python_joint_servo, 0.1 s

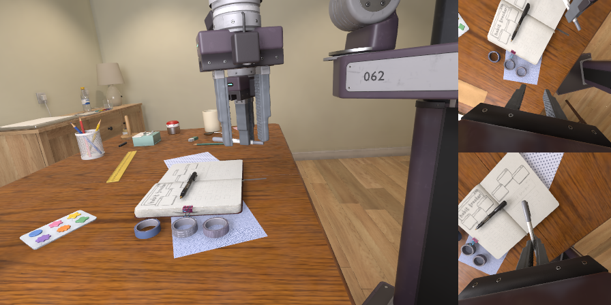R joints 39 29 139 -5 12 36, 252 -352 104, -1 -1 -100, -95 -32 2, 9. L joints -49 59 53 0 67 -69, 395 -195 163, 0 0 -100, -88 47 0, 44. Torso joints 656. Camera 647 89 250, -58 -76 -29, -78 63 -9
right.servo_j([0.689, 0.514, 2.426, -0.081, 0.207, 0.632])
right.gripper.move(0.009)
left.servo_j([-0.852, 1.034, 0.932, -0.001, 1.177, -1.205])
left.gripper.move(0.044)
torso.move(0.656)

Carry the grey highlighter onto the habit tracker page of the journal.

right.servo_j([0.525, 0.530, 2.385, -0.020, 0.228, 0.562])
right.gripper.move(0.000)
